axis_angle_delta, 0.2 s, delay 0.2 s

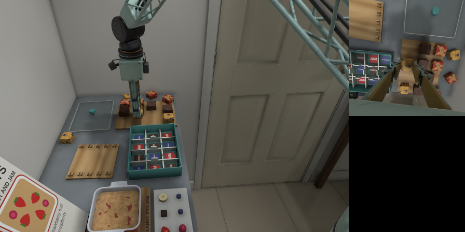R 614 -678 92, 0 -2 -100, -3 -100 2, 42. Camera 534 184 677, -7 -80 -59, -100 9 0

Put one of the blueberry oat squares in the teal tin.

position: -0.2 6.9 1.8; rotation: -0.99 0.01 0.17 10.9; gripper: 4.0
